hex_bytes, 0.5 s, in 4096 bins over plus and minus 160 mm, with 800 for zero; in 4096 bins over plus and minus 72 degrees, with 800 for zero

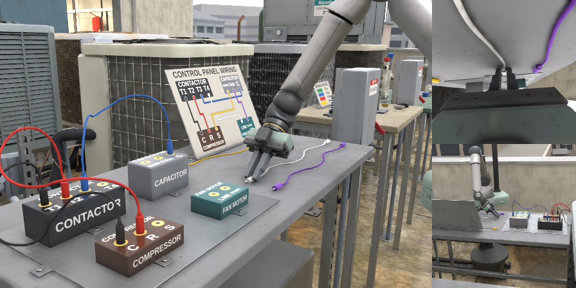R 92 313 915, -43 71 -56, 79 0 -62, 11. Base. Camera 328, 0 25 97, 100 -1 0

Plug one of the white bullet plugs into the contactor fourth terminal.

5D27E879D86685C604FF6800800800
